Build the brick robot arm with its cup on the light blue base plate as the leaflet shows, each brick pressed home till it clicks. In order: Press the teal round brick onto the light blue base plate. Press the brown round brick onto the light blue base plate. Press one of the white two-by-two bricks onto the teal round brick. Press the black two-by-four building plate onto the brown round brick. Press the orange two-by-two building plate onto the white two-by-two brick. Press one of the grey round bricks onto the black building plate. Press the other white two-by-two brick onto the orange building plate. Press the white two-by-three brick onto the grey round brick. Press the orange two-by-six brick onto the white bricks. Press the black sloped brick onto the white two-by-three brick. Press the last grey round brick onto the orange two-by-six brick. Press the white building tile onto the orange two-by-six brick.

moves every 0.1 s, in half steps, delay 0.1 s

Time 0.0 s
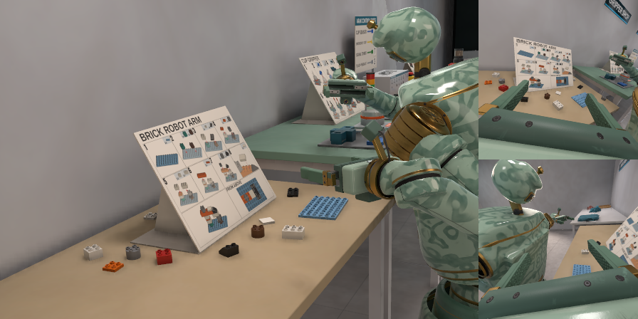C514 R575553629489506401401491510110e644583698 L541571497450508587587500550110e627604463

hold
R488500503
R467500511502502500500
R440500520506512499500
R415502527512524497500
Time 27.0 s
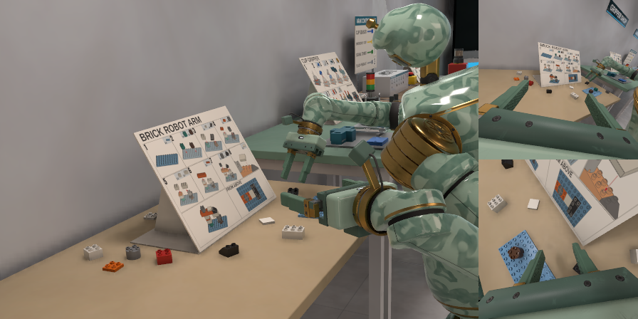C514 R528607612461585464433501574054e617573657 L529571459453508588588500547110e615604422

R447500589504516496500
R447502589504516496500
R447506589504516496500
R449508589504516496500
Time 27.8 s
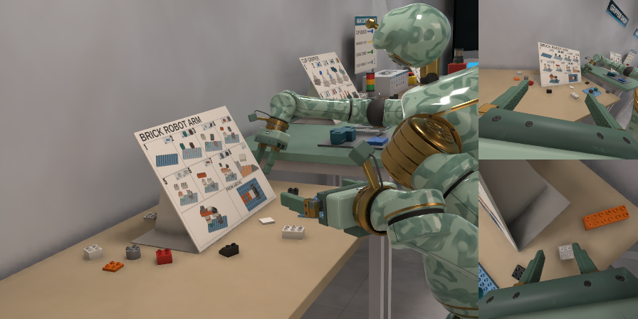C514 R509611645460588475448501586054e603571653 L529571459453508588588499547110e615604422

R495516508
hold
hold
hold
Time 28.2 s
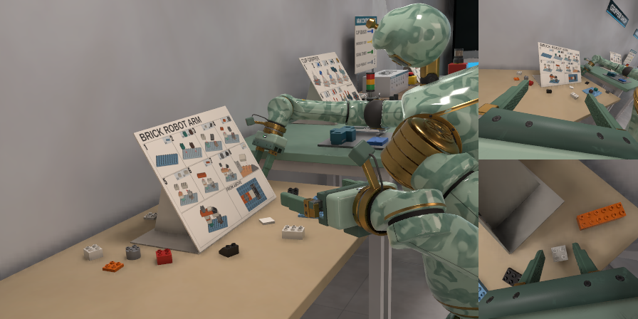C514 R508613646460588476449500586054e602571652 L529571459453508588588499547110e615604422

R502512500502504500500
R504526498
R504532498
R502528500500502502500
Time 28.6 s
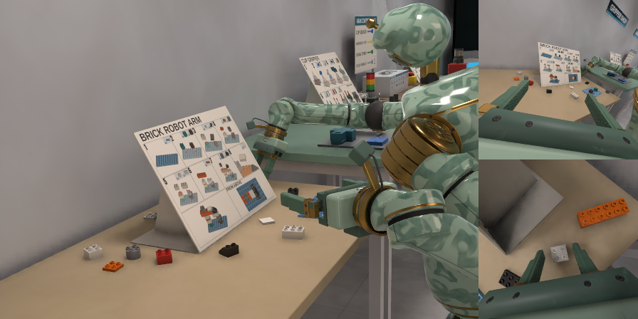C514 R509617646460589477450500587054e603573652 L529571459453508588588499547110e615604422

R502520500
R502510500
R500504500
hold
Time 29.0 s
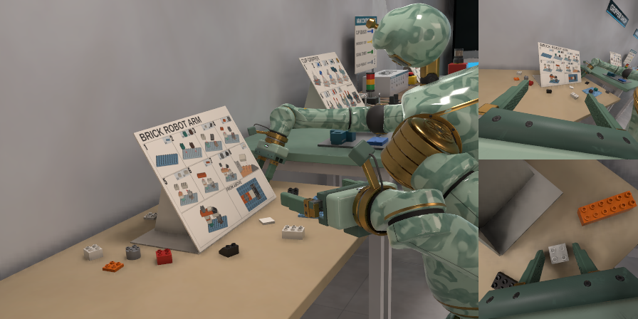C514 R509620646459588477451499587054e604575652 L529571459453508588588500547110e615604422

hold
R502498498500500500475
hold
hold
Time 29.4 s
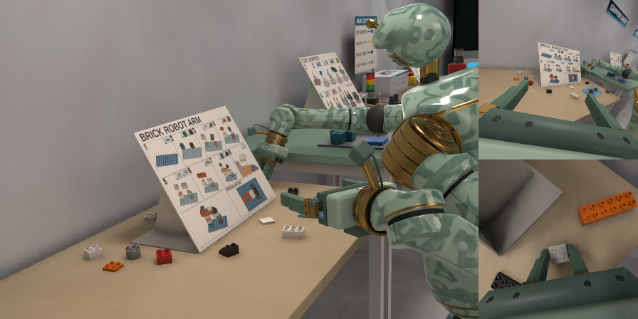C514 R509620646459588477451499587031e604575652 L529571459453508588588499547110e615604422

R500500500500500500497
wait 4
R502476498
R509452493500498500500
R531440469500488500500
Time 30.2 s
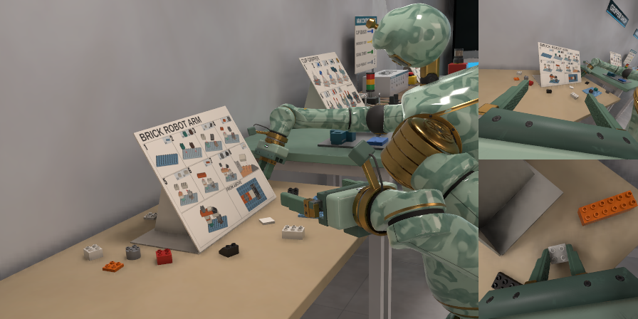C514 R509617646459588477451499587031e604573653 L529571459453508588588499547110e615604422

R556444442500476500500
R577456420500466498500
R590468407500460498500
R597480401498458498500
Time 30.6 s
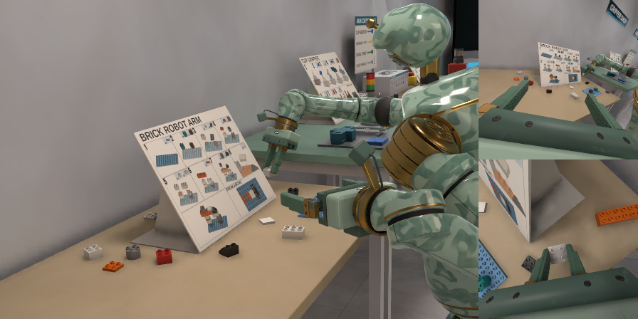C514 R521607633464588471436499577031e614569657 L529571459453508588588499547110e615604422

R599490400498458500500
R599496398498458500500
R599504400498458498500
R588512413498462498500
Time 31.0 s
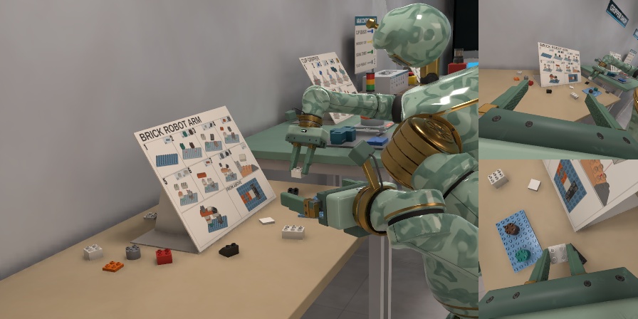C514 R542605613473588461416499555031e624569658 L529571459453508588588499547110e615604422

R570520431498470498500
R543524456498480498500
R518522482
hold
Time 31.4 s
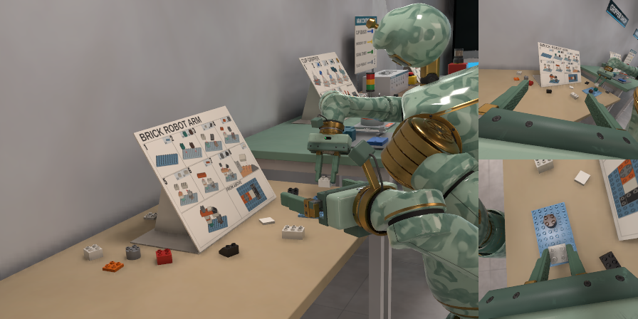C514 R554609600481588457408499539031e627571658 L529571459453508588588500547110e615604422

R502504500
hold
hold
R502506498500500500490
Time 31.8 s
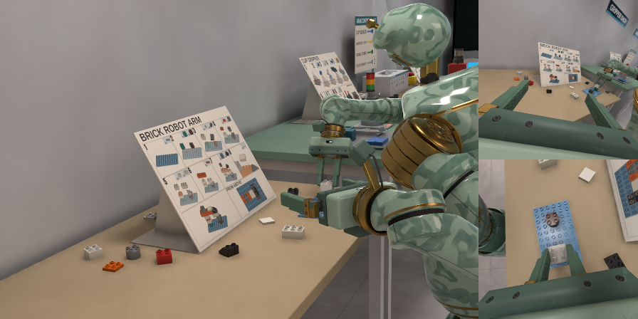C514 R554610600482588457408500538031e628571658 L529571459453508588588499547110e615604422

R502510498
R502512500
R502510500
R502510500
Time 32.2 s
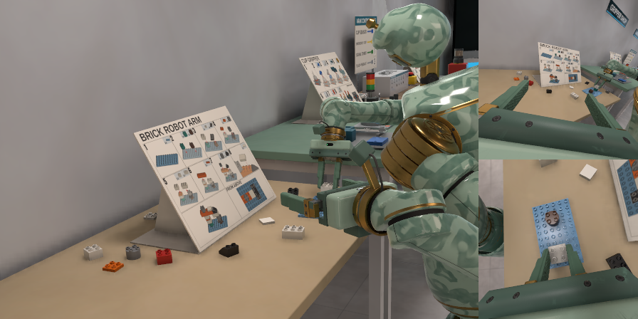C514 R554613600482588457408500538031e628572658 L529571459453508588588499547110e615604422

R500512500
R500514500
R500516500
R500514500
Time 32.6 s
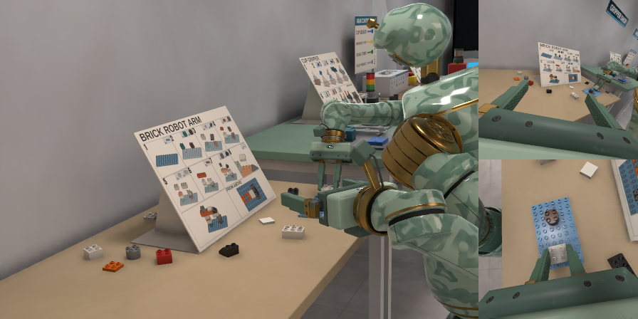C514 R555614600482588456408500538031e629573658 L529571458453508588588500547110e615604422

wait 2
R500510500
R500506500502498498515
hold
R500506500502500500500
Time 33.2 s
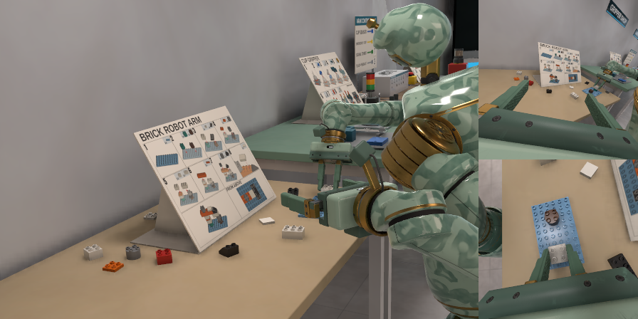C514 R554614600483588456407500538045e628573658 L529571458453508588588499547110e615604422

hold
R502494498
R500478500
R498462502500504500500
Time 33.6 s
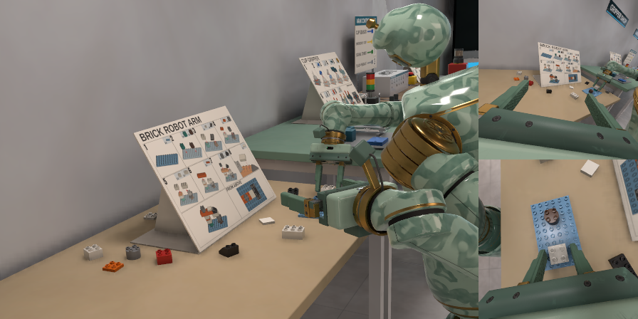C514 R555614600482588457407500538046e628573658 L529571459453508588588500547110e615604422

R487462513498518500500
R477472524496536502540
R468482533496546504500
R468490533496550504500
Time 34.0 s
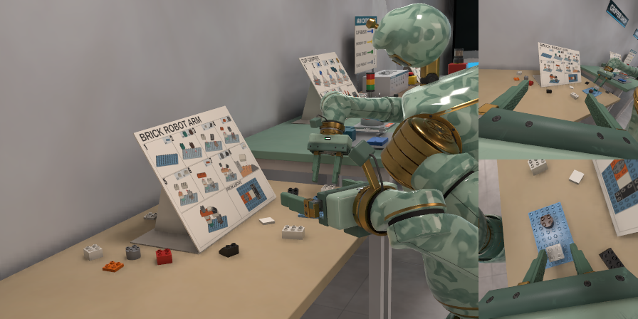C514 R551607604474587459416500554061e630571659 L529571459453508588588499547110e615604422

R466494537498554504500
R466496537498554504500
R466496537497552506500
R468498539497552506500
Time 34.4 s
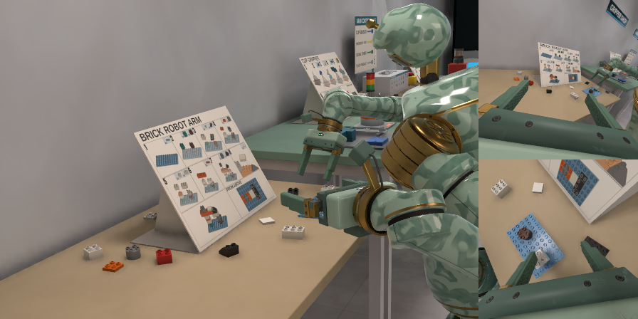C514 R544606611458586470442500581086e631572659 L529571459453508588588500547110e615604422

R470502539497552506500
R468504539499552506500
R468506539499554506500
R470508539500552504500
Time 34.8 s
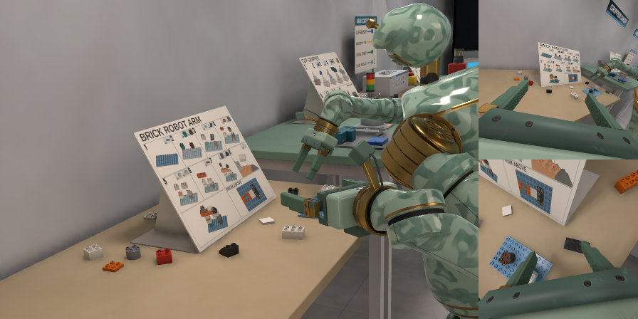C514 R537607620447584487476500597086e630573658 L529571459453508588588500547110e615604422

R474514538500548504500
R479518530502540504500
R488522519502526502500
R493522509502512502500e494504499
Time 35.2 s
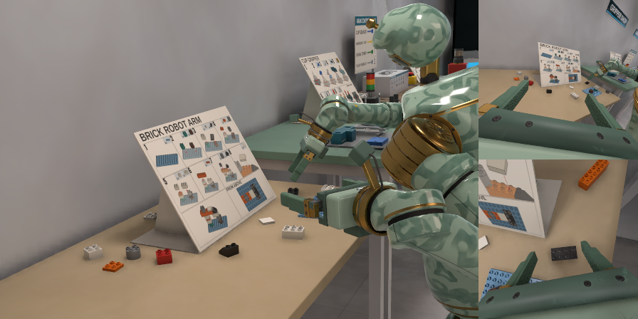C514 R531610627443582505508500600086e626576658 L529571459453508588588499547110e615604422

R500516504
R500506500500502500500
hold
R500498500
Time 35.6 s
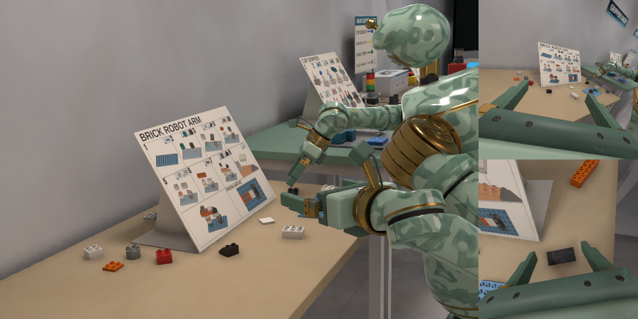C514 R531613627443582507512500599086e626576658 L529571459453508588588500547110e615604422

R502500500
R502514500
R502528498
R502536500500502500500
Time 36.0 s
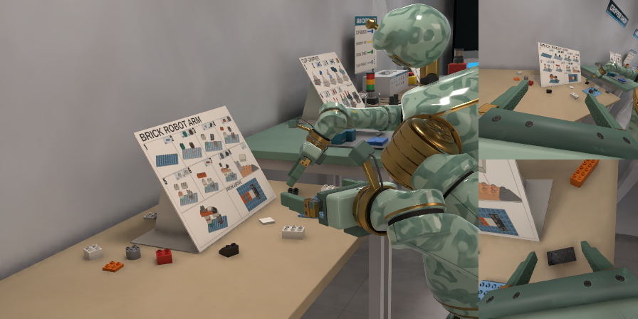C514 R531615627443582507512500599086e626577657 L529571459453508588588500547110e615604422

R502534500
R502524500
R502512498
R502504498
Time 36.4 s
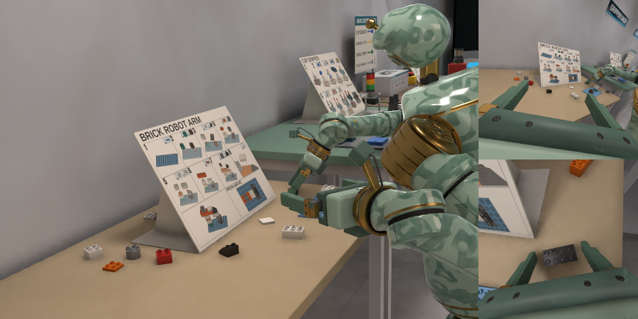C514 R531621628443582507513500599086e627580657 L529571459453508588588499547110e615604422

hold
R500500500
R500500500500500500476
hold
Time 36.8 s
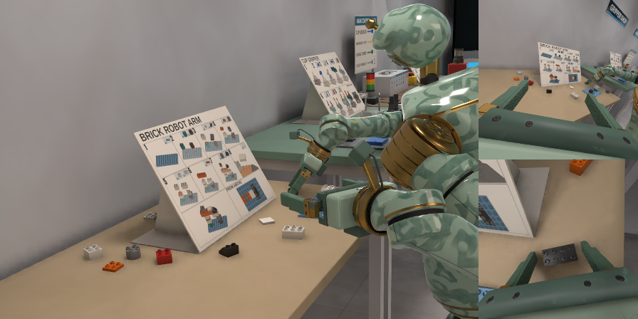C514 R531621627443582507513500599073e627580657 L529571459453508588588499547110e615604422

hold
R500498500500500500497
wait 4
R502478498
R503458494500496500500
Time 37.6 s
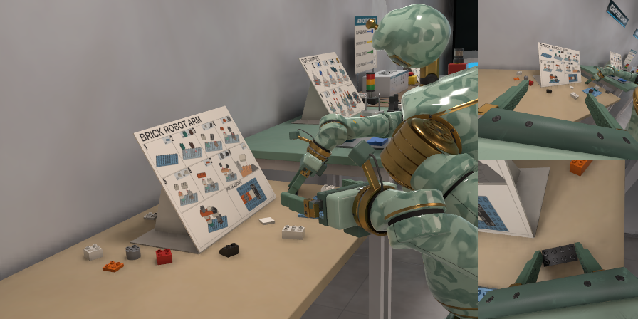C514 R531621627443582507513500599063e627579657 L529571459453508588588499547110e615604422

R506446477500480500500
R513448455500464500500
R516458441500454500500
R517470433500448500500
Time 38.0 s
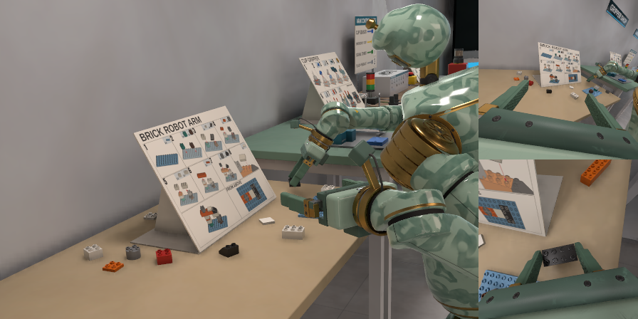C514 R533610621443582498495500600063e627575658 L529571459453508588588500547110e615604422

R517480431500444500500
R519486432500444500500
R521490432498444500500
R523492430498446500500
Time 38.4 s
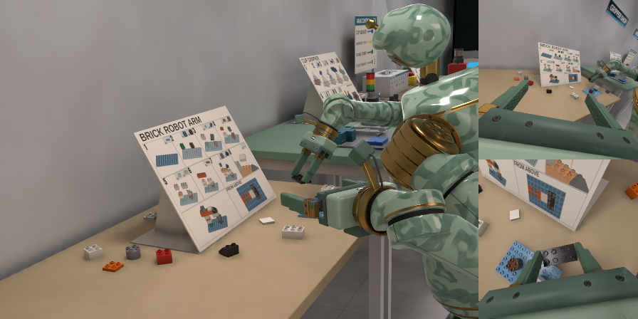C514 R537606607448582476457499590063e626574658 L529571459453508588588499547110e615604422

R523496432498446500500
R523500432500444500500
R523504434500444498500
R525508436500446498500
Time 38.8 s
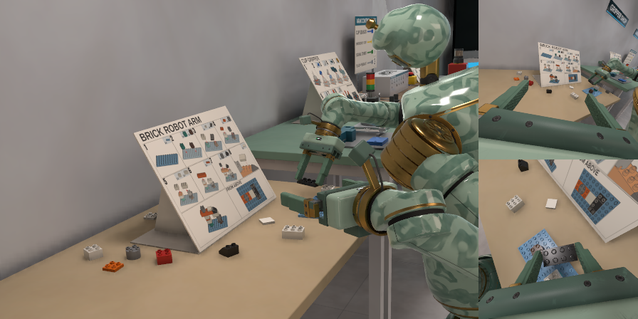C514 R542606593462582458425499566063e620575657 L529571459453508588588500547110e615604422

R522512444498454500500
R519518454498462500500
R511520473500476500500
R503520488
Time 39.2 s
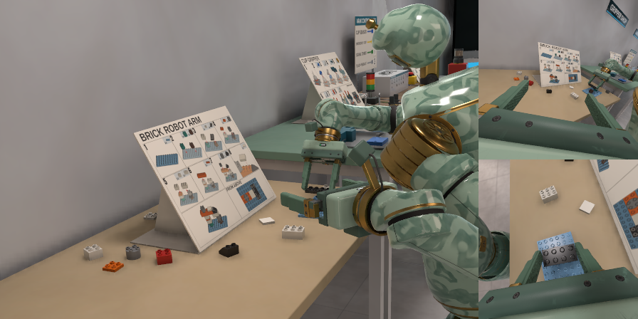C514 R546609582477582447408500540063e614577655 L529571459453508588588499547110e615604422

R502512498
hold
R500500500500500500500
hold
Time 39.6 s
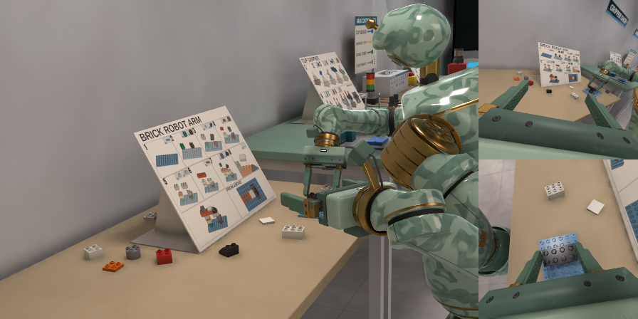C514 R546611581478582447408500538063e614578655 L529571459453508588588499547110e615604422

R500500500500500500490
R502504500
R502510498
R502512498
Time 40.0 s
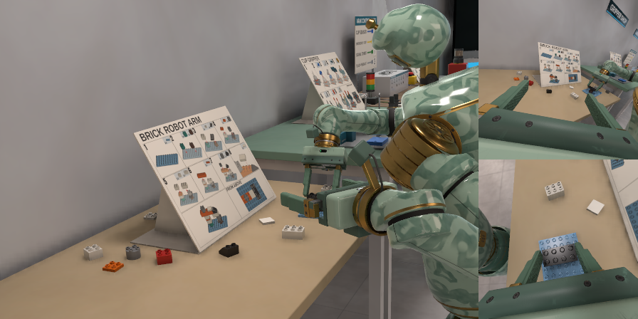C514 R546612581478582447407500538063e615579655 L529571459453508588588500547110e615604422

R500510500
R500510500
R500512500
R500514500
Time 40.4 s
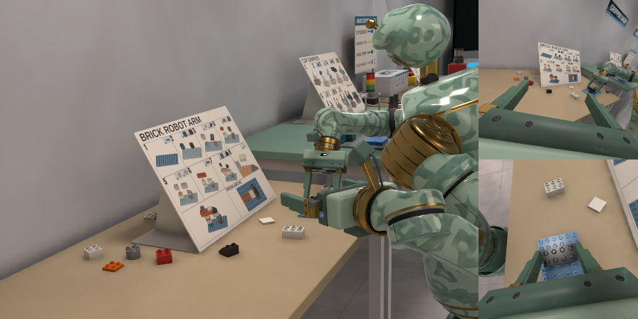C514 R546614581478582447407499538063e615580655 L529571459453508588588500547110e615604422

R500516500
hold
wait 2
R500510500
R500506500500500498514
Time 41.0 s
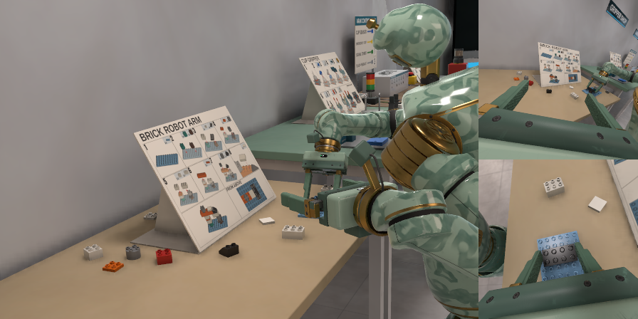C514 R546615581478582447407499538063e615580655 L529571458453508588588500547110e615604422

hold
R500502498
hold
R502494500 L498500500
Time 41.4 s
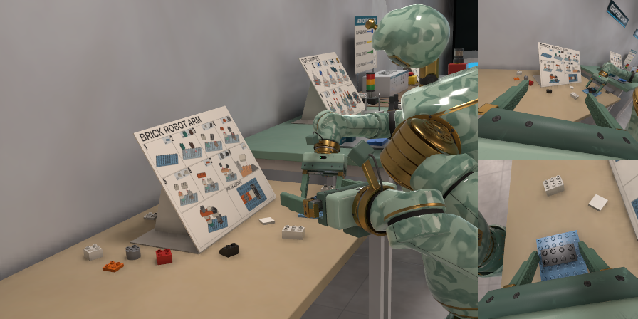C514 R546616581478582447407500538077e615580655 L529571459453508588588499547110e615604422

R500476500e498482504 L479504504
R502454502 L459508512
R502430516500496500500 L433514525
R504418537500492500500 L415516541498498500460
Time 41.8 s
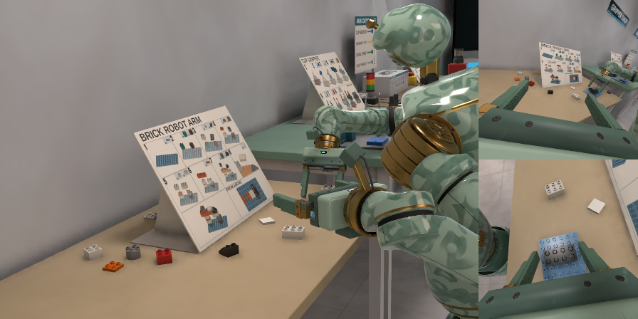C514 R547609581479582447407500538077e615575656 L523572460453508588588499547110e608604418

R508426563500488500500 L412518553498496500460
R511442586500484500500 L413518561498496500460
R512462598500482500500 L417516568496496498474
R511478604500482500500 L420516570494494497500
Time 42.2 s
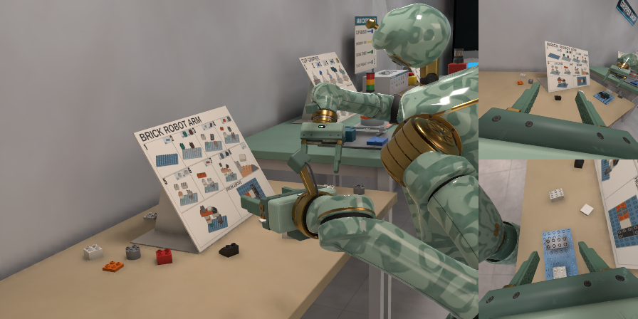C514 R548595596483582445404500529077e621567658 L504576472452509587588499548056e590604411

R513492606500484500500 L426518575494492497500
R513498608500484500500 L431518579492490495500
R511504606500486498500 L433520582490488495500
R510508596502490498500 L435522582489488493500
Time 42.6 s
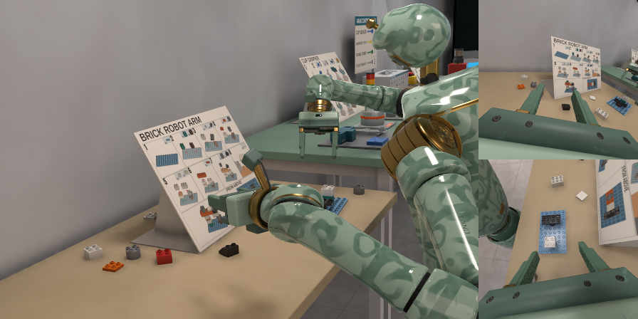C514 R550593618489581443402499517077e627564659 L488581488448516584585499552054e570595404

R510508575 L435524582487486491500
R507506553502498500500 L434524576485484488500
R503504528 L430522559485482488500
L427520543483482488500
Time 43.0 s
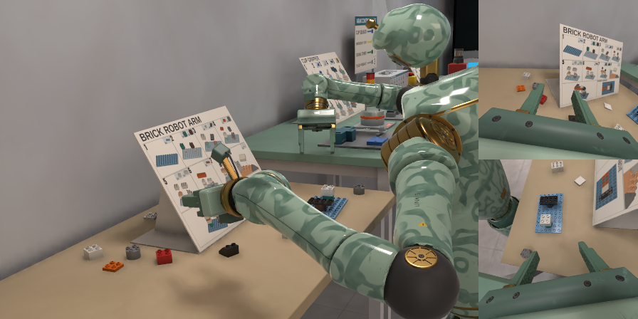C514 R552594633492582443401500514077e628563659 L473587504442528577580499560054e544579405

L431520529483482488500
L438520518485482488500e421332542
L444518512487482489500e438360554
L448522519487484487500e443408562
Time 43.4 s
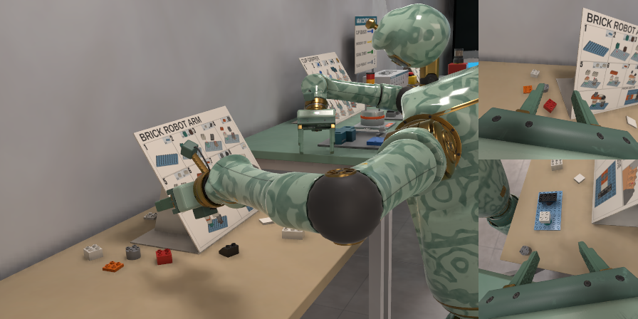C514 R552595633492582443401500514077e628563659 L459591510436541565571500570054e527550414

L436522515484480482500e442426574
L428530513482478478500e442428591
L427532508482476476500
L429532503482476476500
